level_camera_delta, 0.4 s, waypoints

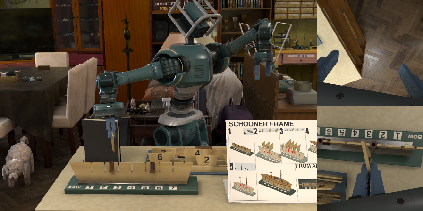R -186 476 1415, 10 94 -32, -97 2 -24, 4. L 518 350 1942, 0 100 0, 64 0 77, 110. Base. Camera 667, 0 25 97, 100 2 0

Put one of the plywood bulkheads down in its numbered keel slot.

R429505473500533501496 L500499500
